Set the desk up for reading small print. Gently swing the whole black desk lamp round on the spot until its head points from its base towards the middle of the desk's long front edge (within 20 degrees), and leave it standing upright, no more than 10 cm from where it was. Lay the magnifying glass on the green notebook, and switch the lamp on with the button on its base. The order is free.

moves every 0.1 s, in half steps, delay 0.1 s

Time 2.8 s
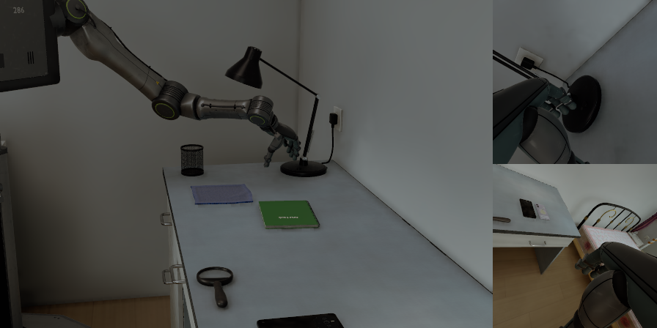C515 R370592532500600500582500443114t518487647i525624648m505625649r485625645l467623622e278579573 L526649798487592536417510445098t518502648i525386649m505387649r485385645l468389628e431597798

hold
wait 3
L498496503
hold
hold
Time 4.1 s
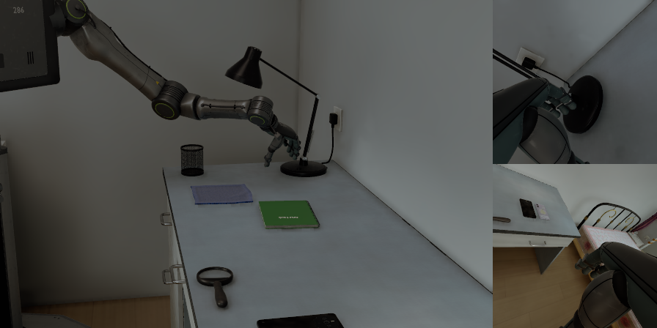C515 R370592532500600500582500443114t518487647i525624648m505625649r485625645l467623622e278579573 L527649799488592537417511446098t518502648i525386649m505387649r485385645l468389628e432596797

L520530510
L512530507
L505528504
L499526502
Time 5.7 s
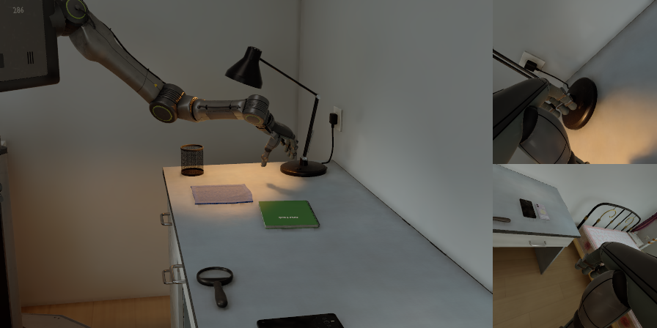C515 R370592532500600500582500443114t518487647i525624648m505625649r485625645l467623622e278579573 L522645789489592537417511446098t518502648i525387649m505387649r485385645l468389628e428600795

hold
hold
hold
hold
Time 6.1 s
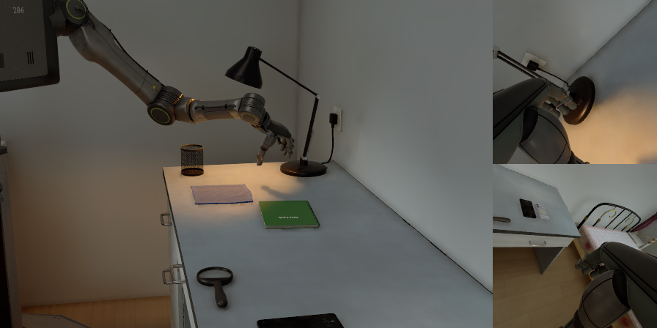C515 R370592532500600500582500443114t518487647i525624648m505625649r485625645l467623622e278579573 L520644787488592537417511446098t518502648i525386650m505387649r485385645l468389628e428601794

R497490500e507494500 L499488502e504488491
R497476500e507480500 L497474500e503474492
R499456502e507462500 L499456502e505458494
R498440503e508448499 L497440500e505448494
R498432503e510442497 L499432502e506442495
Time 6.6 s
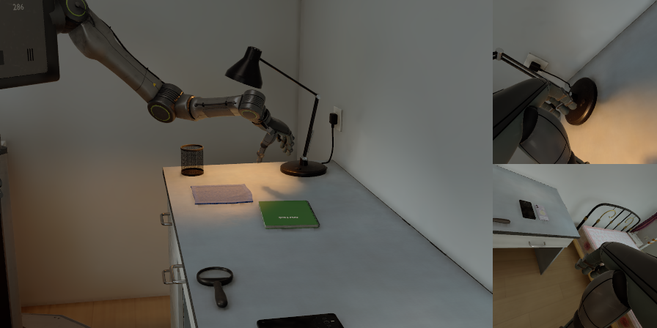C515 R370588532500600500582500443114t518487647i525624648m505625649r485625645l467623622e278573573 L520639787488592537417511446098t518502648i525386650m505387649r485385645l468389628e428595795

R496436502e508444499 L499436502e505442494
R497442500e509448502 L499442502e505444494
R499446502e509450502 L497448500e503446492
R499448502e509450502 L497448500e503446492
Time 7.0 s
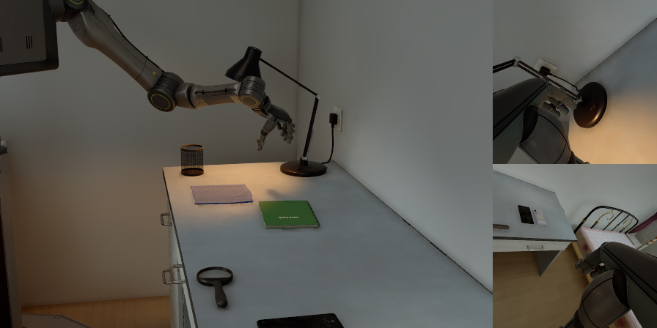C515 R370577532500600500582500443114t518487647i525624648m505625649r485625645l467623622e278563572 L520629787488592537417511446098t518502648i525386650m505387649r485385645l468389628e428586795

R499448502e508450503 L497448500e503446492
R499454502e506454505 L498456503e503448490
R497468500e506468505 L499470502e501460488
hold
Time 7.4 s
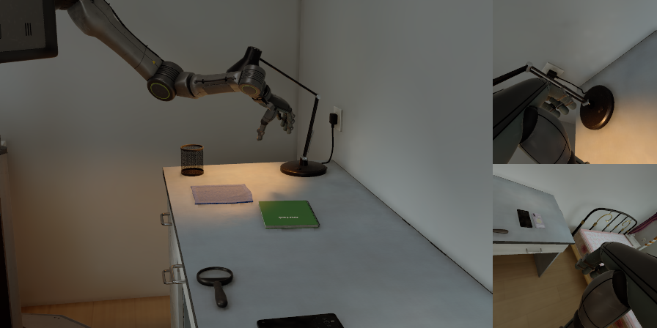C515 R370569532500600500582500443114t518487647i525624648m505625649r485625645l467623622e278555573 L520621787488592537417511445098t518502648i525386650m505387649r485385645l468389628e428577794

hold
R499498502
hold
hold
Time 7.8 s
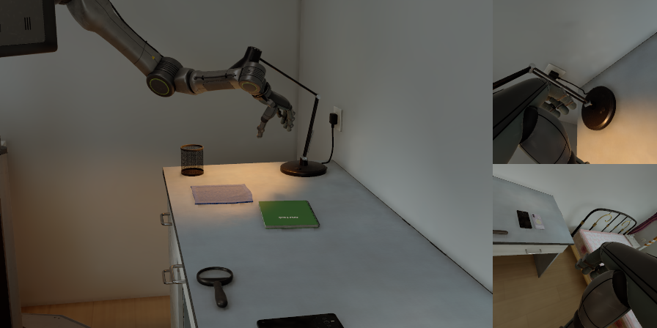C515 R370568532500600500582500443114t518487647i525624648m505625649r485625645l467623622e278554573 L520620786488592537417511446098t518502648i525386650m505387649r485385645l468389628e428576794

hold
L491492498506504499500t500497500i500501500m500502500r500502500l499500500
L483484492511508498500t500495500i500504500m500505500r500505500
L472476484520514497500r500505500
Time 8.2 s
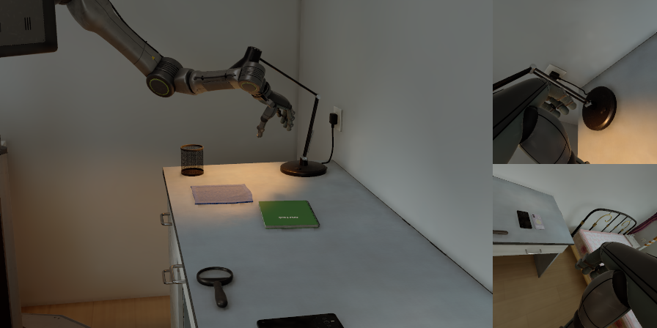C515 R370568532500600500582500443114t518487647i525624648m505625649r485625645l467623622e278554573 L519619786489591539416512447094t518500648i525388650m505389649r485387645l468391629e427577794

L464468478526520495500i500504500
L455462474532524494500t500493501i500502500
L449456475535526494500t500499500
L445454474536526492500t500501500
